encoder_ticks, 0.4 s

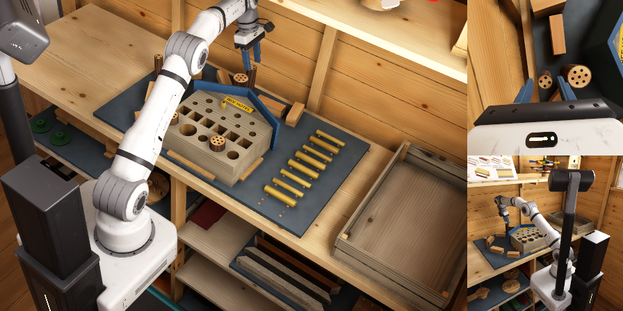R joints -10 49 49 -15 85 101, 748 65 1013, 0 -25 -97, -100 -1 0, 49. Torso joints 441. Base. Camera -523 -658 2049, 60 36 -71, 58 -81 9
1934,2607,2606,1882,3010,3198,49,441,0,0,2048

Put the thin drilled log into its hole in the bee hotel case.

1934,2616,2628,1881,2980,3206,42,441,0,0,2048
